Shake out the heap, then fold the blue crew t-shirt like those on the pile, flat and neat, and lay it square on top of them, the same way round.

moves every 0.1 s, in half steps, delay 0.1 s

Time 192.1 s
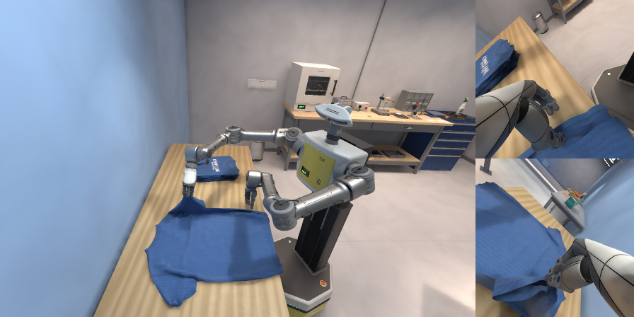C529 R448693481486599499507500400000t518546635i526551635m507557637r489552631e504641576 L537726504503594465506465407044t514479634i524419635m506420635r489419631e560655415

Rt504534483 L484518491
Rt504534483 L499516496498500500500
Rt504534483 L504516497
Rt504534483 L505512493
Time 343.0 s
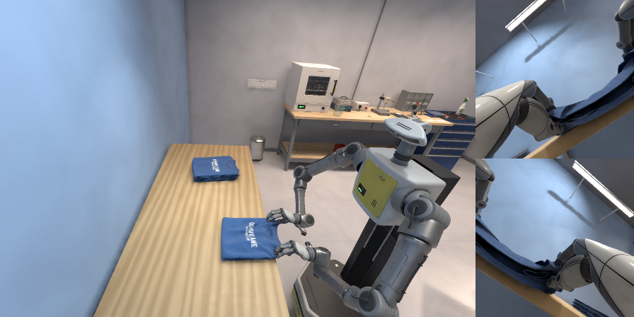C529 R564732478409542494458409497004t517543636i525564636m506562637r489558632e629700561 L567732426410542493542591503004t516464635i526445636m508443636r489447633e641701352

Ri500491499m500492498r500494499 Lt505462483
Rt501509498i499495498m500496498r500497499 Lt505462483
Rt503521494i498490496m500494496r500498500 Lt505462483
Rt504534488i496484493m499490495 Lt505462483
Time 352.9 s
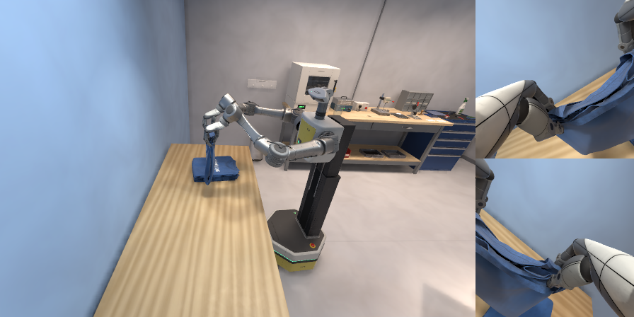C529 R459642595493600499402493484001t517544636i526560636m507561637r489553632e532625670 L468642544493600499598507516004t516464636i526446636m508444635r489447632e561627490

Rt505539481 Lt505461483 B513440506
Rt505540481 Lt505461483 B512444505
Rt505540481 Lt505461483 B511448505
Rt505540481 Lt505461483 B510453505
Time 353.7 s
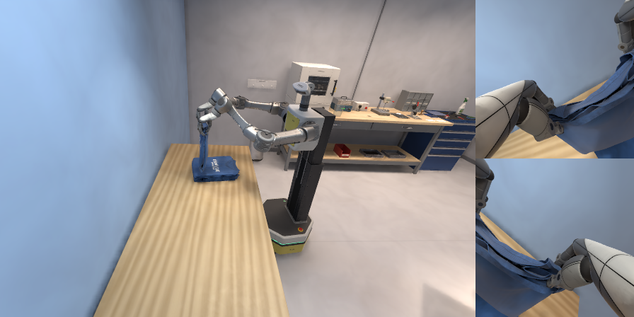C529 R443642630493600499402493481001t517544636i526560636m507561637r489553632e512625710 L453642579493600499598507519004t516464636i526446636m508444635r489447632e547627531

Rt505540482 Lt505461483 B504480502
Rt505540481 Lt505461483 B503486501
Rt505540481 Lt505461483 B502492501
Rt505540481 Lt505461483
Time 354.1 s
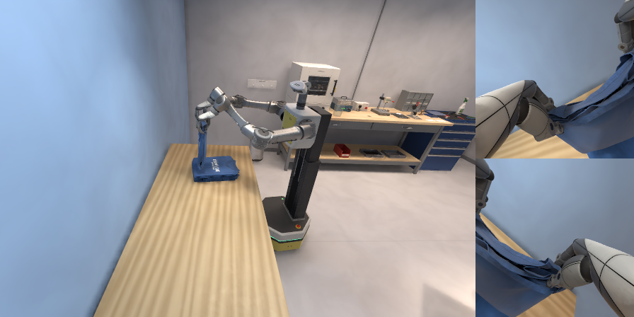C529 R441642636493600499402493480001t517544636i526560636m507561637r489553632e509625715 L451642585493600499598507520004t516464636i526446636m508444635r489447632e545627537

Rt505539481 Lt505461483
Rt505539481 Lt505461483
Rt505539481 Lt505461483
Rt505540481 Lt505461483
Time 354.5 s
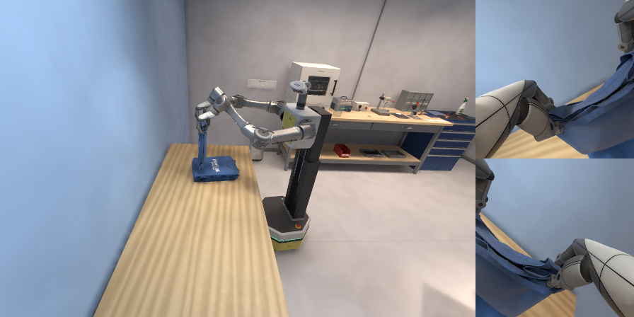C529 R441642635493600499402493480001t517544636i526560636m507561637r489553632e509625715 L451642584493600499598507520004t516464636i526446636m508444635r489447632e545627537

Rt505540482 Lt505461483
Rt505540482 Lt505461483
Rt505540481 Lt505461483
Rt505540481 Lt505461483
Rt505540481 Lt505461483
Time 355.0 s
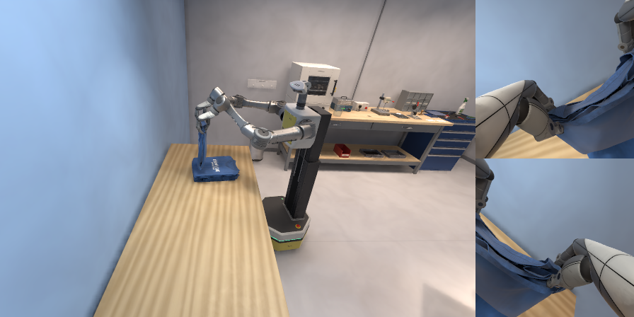C529 R441642635493600499402493480001t517544636i526560636m507561637r489553632e509625715 L451642584493600499598507520004t516464636i526446636m508444635r489447632e545627537

Rt505539481 Lt505461483
R496500499t505539481 L498502498t505461483
R489502496500498500500t505539481 L493504495500498500500t505461483
R485504495t505540481 L489508494t505461483
R485506495500498500500t505540482 L487506494500498500500t505461483
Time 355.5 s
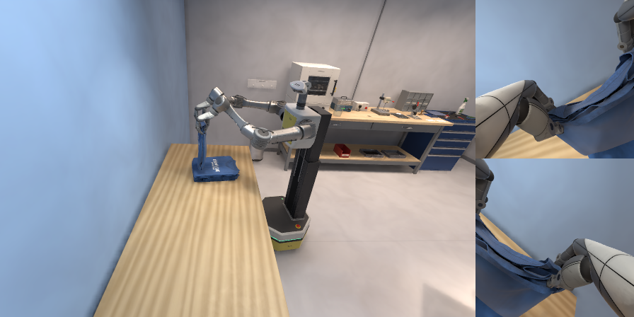C529 R438643634493600499402493479001t517544636i526560636m507561637r489553632e509625714 L449643583493600499598507521004t516464636i526446636m508444635r489447632e544627538

R485504495t505540482 L489506496500498500500t505461483
R487504494500498500500t505540481 L489506496t505461483
R487504494t505540481 L491508496500498500500t505461483
R487504494500496502500t505540481 L489508494500496500500t505461483
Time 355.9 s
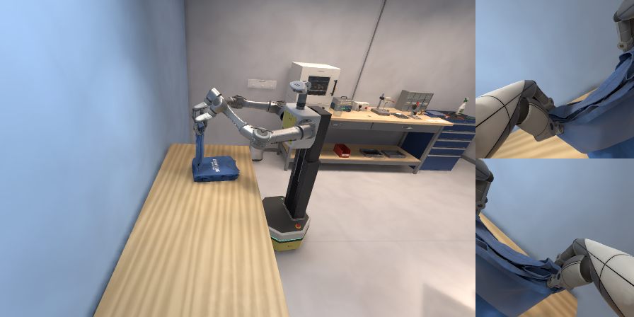C529 R435645633494600499403494478001t517544636i526560636m507561637r489553632e509625711 L446645582493600499597507522004t516464636i526446636m508444636r489447632e543628539

R485504495t505539481 L489506496t505461483
R485504495498498500500t505539481 L489506496t505461483
R485504495498498500500t505539481 L489506494498498500500t505461483
R486502493t505540481 L489506494t505461483
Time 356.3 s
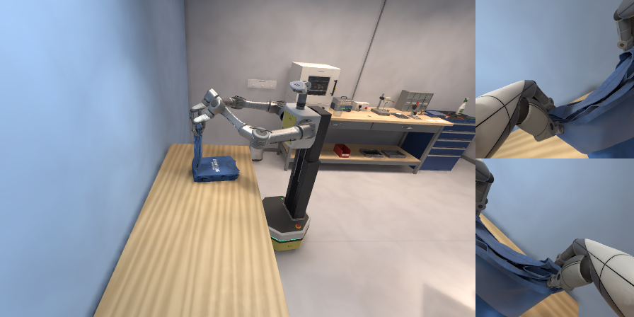C529 R431646631493600498403493476001t517544636i526560636m507561637r489553632e508626708 L443647581493600498597507524004t516464636i526446636m508444636r489447632e543628541

R487504494500498500500t505540482 L489506496500496502500t505461483
R485504495500498500500t505540482 L489506496t505461483
R485504495t505540481 L489506496500498500500t505461483
R487502494500498502500t505540481 L491506496500498500500t505461483
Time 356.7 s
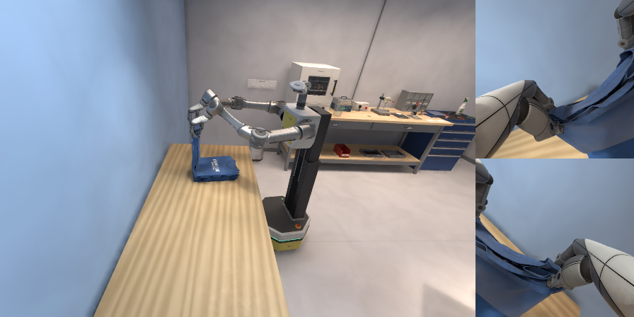C529 R427647630494600498403493475001t517544636i526560636m507561637r489553632e508626705 L440649580493600498596507525004t516464636i526446636m508444636r489447632e542629543

R487504494t505539481 L491506494t505461483
R487504494498496500500t505539481 L489506494500498500500t505461483
R487504494t505539481 L489506494t505461483
R485502497500498500500t505540481 L489506498498498500500t505461483
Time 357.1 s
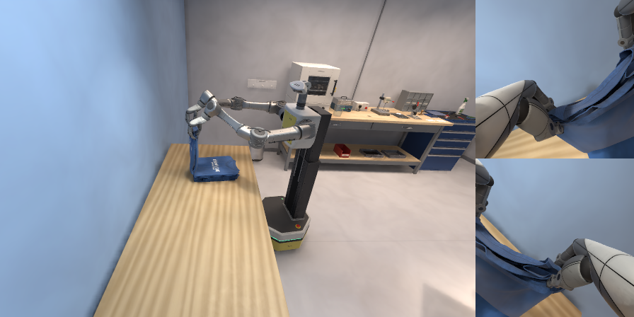C529 R424649629494600498404493473001t517544636i526560636m507561637r489553632e508626702 L438651579493600498596507527004t516464636i526446636m508444636r489447632e541629544

R491502498t505540481 L496504499t505461483
Rt505540482 Lt505461483
Rt505539482 L504496499t505461483
Rt505540481 Lt505461483
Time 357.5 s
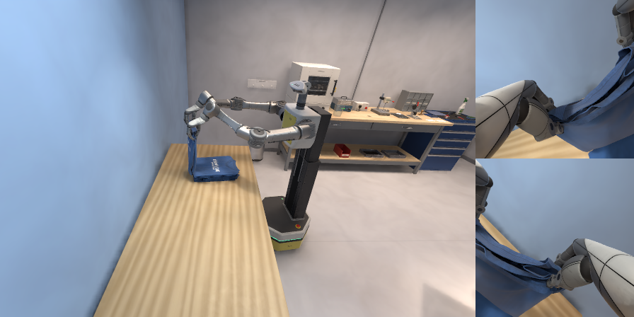C529 R422649628494600498404493473001t517544636i526560636m507561637r489553632e508626700 L436652578493600498596507527004t516464636i526446636m508444636r489447632e540630545

Rt505540481 Lt505461483
Rt505540481 Lt505461483
Rt505540481 Lt505461483
Rt505540481 Lt505461483
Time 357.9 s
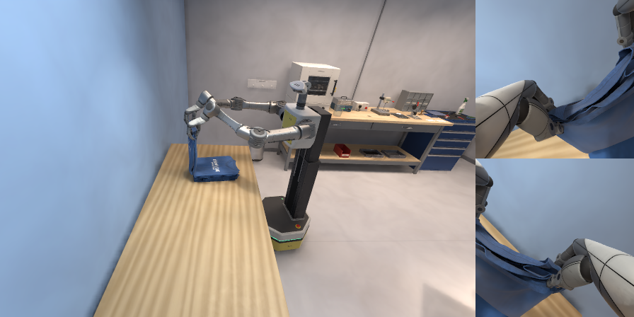C529 R422649628494600498404493473001t517544636i526560636m507561637r489553632e508626700 L436652578493600498596507527004t516464636i526446636m508444636r489447632e540630546

Rt505540481 Lt505461483
Rt505540481 Lt505461483
Rt505540481 Lt505461483
Rt505540481 Lt505461483
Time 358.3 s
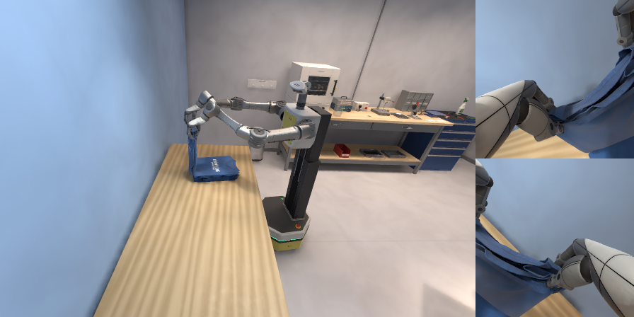C529 R422649628494600498404493473001t517544636i526560636m507561637r489553632e508626700 L436652579493600498596507527004t516464636i526446636m508444636r489447632e540630546

Rt505540481 Lt505461483
Rt505540481 L504498501t505461483
R506502501t505540481 L505502503t505461483
R508508500t505540481 L507508503t505461483
R509512502498500502500t505540481 L509512502t505461483
R507512503t505540481 L508514500500498502500t505461483
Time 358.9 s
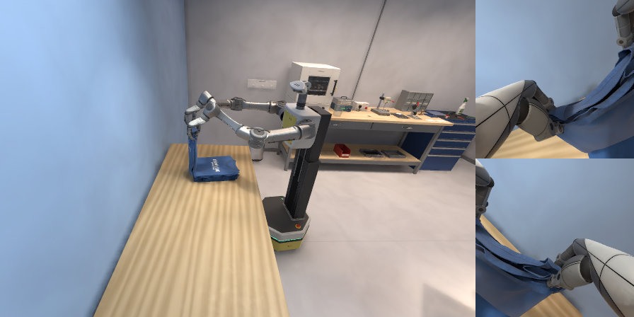C529 R423651628493600498404493473001t517544636i526560636m507561637r489553632e508627701 L437653579493600498596507527004t516464636i526446636m508444636r489447632e541631545

R509512502t505540481 L508514500t505461483
R509512502t505540481 L509512502t505461483
R508512500t505540481 L509510502t505461483
R509512502500500502500t505540481 L509512502t505461483
